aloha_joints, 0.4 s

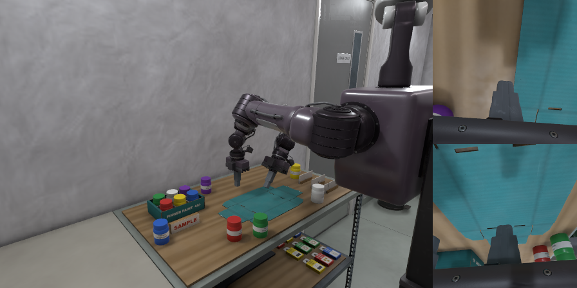R joints 83 34 -98 94 -50 13 57, 490 8 86, -5 57 -82, -100 -6 1, 0. L joints 96 0 -126 49 -65 27 56, 618 67 66, 0 0 -100, -100 -6 0, 0. Torso joints 801. Base. Camera -253 769 553, 80 -54 -26, -57 -82 -2
[1.674, 0.004, -2.194, 0.855, -1.133, 0.471, 0.985, 0.00, 1.444, 0.601, -1.710, 1.636, -0.868, 0.231, 0.998, 0.00, 0.801, 0.000, 0.000, 0.000]

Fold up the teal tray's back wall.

[1.675, 0.004, -2.195, 0.856, -1.132, 0.472, 0.985, 0.00, 1.385, 0.586, -1.731, 1.592, -0.816, 0.203, 0.948, 0.00, 0.801, 0.000, 0.000, 0.000]
